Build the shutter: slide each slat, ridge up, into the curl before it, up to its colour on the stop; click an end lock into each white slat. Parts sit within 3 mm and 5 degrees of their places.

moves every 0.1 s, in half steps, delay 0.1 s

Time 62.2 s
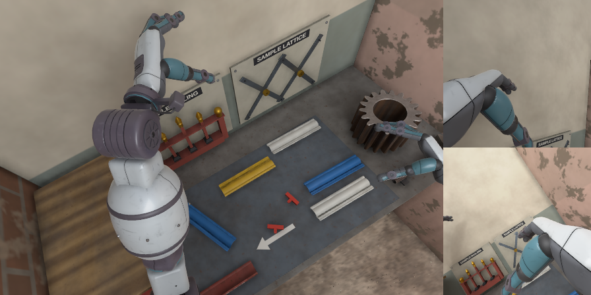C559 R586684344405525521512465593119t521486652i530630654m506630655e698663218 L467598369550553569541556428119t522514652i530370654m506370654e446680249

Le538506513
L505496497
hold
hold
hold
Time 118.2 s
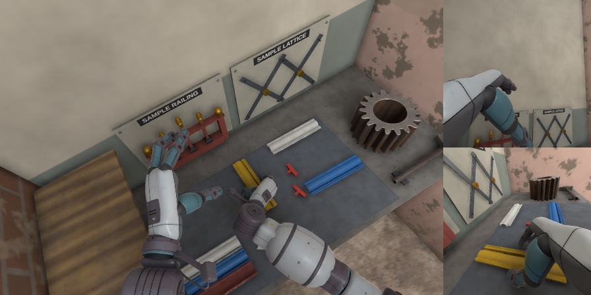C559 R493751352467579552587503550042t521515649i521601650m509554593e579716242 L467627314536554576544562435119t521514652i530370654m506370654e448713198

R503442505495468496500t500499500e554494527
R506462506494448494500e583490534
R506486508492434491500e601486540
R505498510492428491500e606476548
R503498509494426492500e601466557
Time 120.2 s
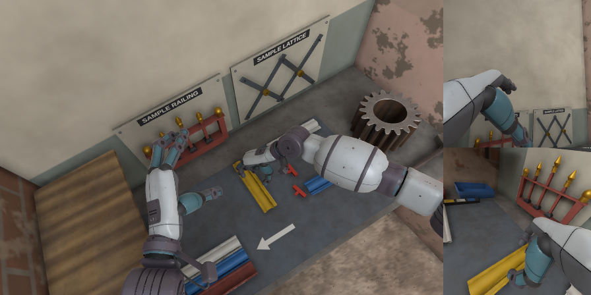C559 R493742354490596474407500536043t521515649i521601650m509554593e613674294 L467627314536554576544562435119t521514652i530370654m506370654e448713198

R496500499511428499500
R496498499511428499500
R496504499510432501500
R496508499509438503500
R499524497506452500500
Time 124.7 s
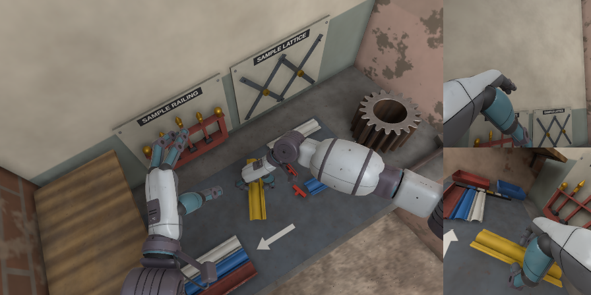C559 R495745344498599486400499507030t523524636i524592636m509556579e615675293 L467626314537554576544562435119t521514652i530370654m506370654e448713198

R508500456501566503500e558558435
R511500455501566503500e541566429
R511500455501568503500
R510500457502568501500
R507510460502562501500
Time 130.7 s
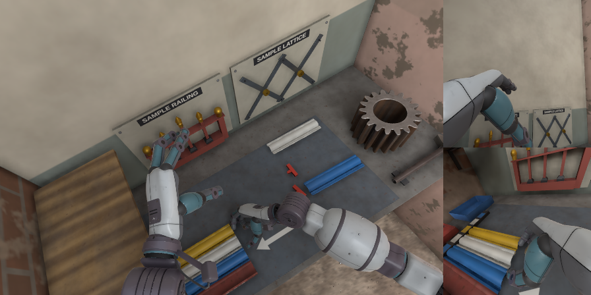C559 R478752304458576449438517577043t522515649i521601650m509554593e616711252 L467627314536554576544562435119t521514652i530370654m506370654e448713198

R506498502
R516490510
R524464523503498499500
R527440539505500497500
R540448570508502494500
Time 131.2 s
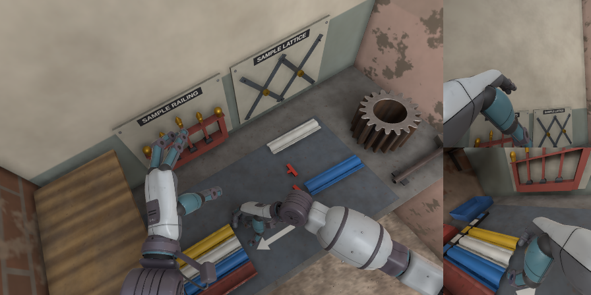C559 R481749306459576450438517577043t522515649i521602650m509554593e618709254 L467627314536554576544562435119t521514652i530370654m506370654e448713198

R556478599511502491500i500499500
R566494617516504489500
R568498620516504489500
R568498618516504489500
R566496619516504489500
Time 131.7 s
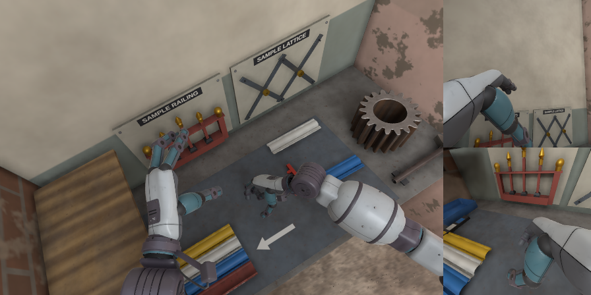C559 R495742331464584460441513580043t522515649i521601650m509554593e623701264 L467627314536554576544562435119t521514652i530370654m506370654e448713198

R568498618517506487500
R566498617517506487500
R566500617517506487500
R566498619517506487500
R566498619517506487500e497462541
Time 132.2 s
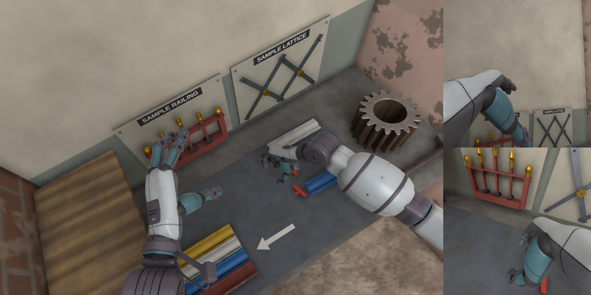C559 R513742362472592473446508584043t522515649i521601650m509554593e624692275 L467627314536554576544562435119t521514652i530370654m506370654e448713198

R566498617517508487500e493460540
R566498617517508487500e487462538
R563498614517506487500
R556508603515506488500
R547520587514506490500
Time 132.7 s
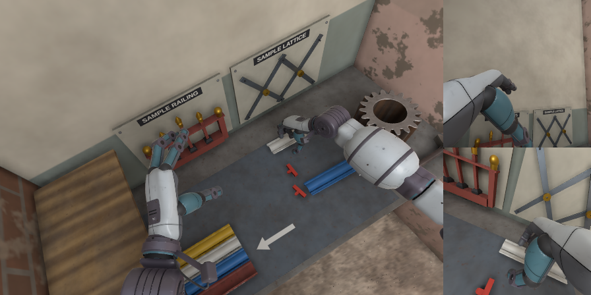C559 R531742393482598488451502587043t522515649i521601650m509554593e621682286 L467627314536554576544562435119t521514652i530370654m506370654e448713198

R531536559511504493500
R514548528506502494500
R504538508503502497500
hold
hold
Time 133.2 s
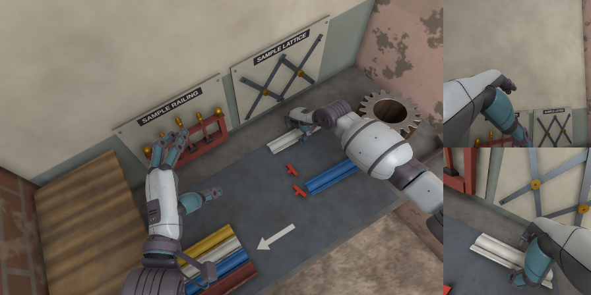C559 R539750407487599494453499588043t522515649i521601650m509554593e614680290 L467627314536554576544562435119t521514652i530370654m506370654e448713198

hold
hold
hold
R497508501
R497516501
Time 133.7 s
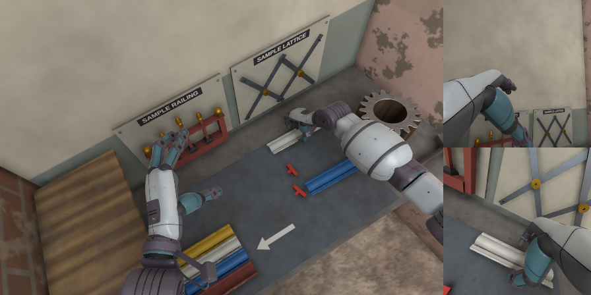C559 R539750407487599495454499589043t522515649i521601650m509554593e614680289 L467627314536554576544562435119t521514652i530370654m506370654e448713198

R497520501
R500518500t500501497i500499497
R500516500t502506490i502495491
R500516500t503509485i503493487
R498518499t502510488i503491489
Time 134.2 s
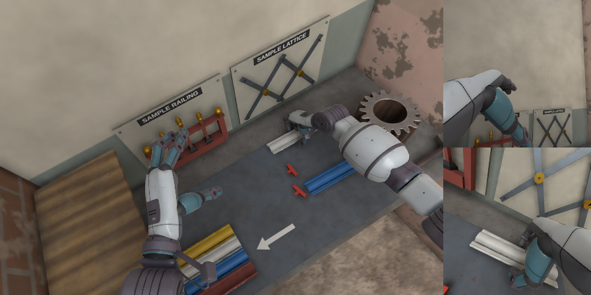C559 R538755407487599495454499589036t523519643i523596643m509554593e612681289 L467627314536554576544562435119t521514652i530370654m506370654e448713198

R498520499t501509494i502491495
R498516499t500505500i500498500
Rt499500502i500499501m500500499
R501510498t499502501i500497500m500500496
R501506498t499501501
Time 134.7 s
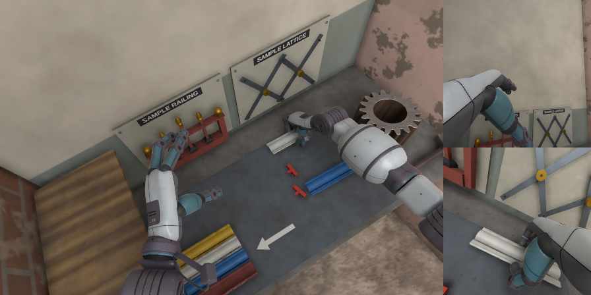C559 R538757407487599495454498589029t524524636i524592636m509554592e610681289 L467627314536554576544562435119t521514652i530370654m506370654e448713198

R501504498m500500496
R501500498t500502500i500498500m500500496
R500498500m500500496
R500496500t500503499i500498499
R500494500
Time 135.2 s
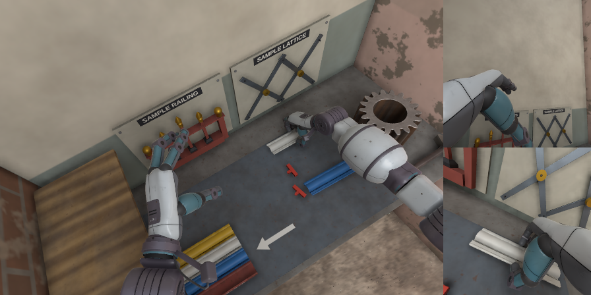C559 R538756407487599495454499589029t524524637i524592636m509554585e611681289 L467627314536554576544562435119t521514652i530370654m506370654e448713198

R500492500
Ri500497499m500500499
Rt501504498i501496499m500501498
Rt501505498m500501497
Ri501495498m500500497
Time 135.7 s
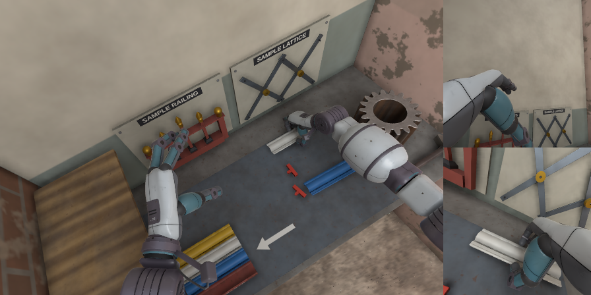C559 R538755407487599495454499589029t524524636i525592636m509555583e611681289 L467626314536554576544562435119t521514652i530370654m506370654e448713198

R500496500m500500497
R500478500
R497460495i500495499m500501498
R485448474
R469454447e541510484
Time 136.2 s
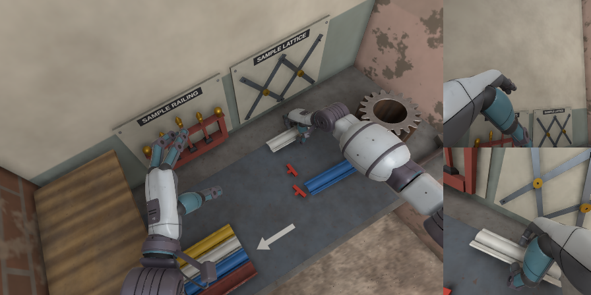C559 R537750406487599495454499589029t524524636i524592636m509556579e613681289 L467626314536554576544562435119t521514652i530370654m506370654e448713198

R449472418500498500500e539524473
R438488401e529534463
R429500392499498502500e518540458
R431500392
R431500391500498500500
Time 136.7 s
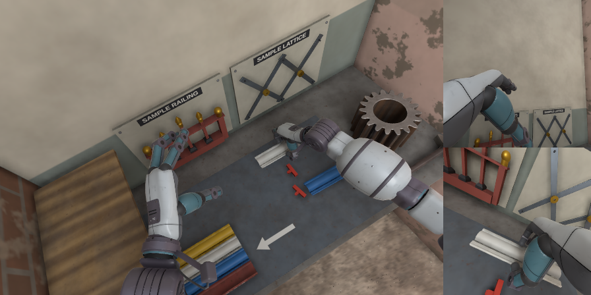C559 R523745383487599496453498588030t524524636i524592636m509556579e621687281 L467627314537554576544562435119t521514652i530370654m506370654e448713198

R431498392500498500500
R431500391
R431502392499498502500
R431502392
R432502395500498500500
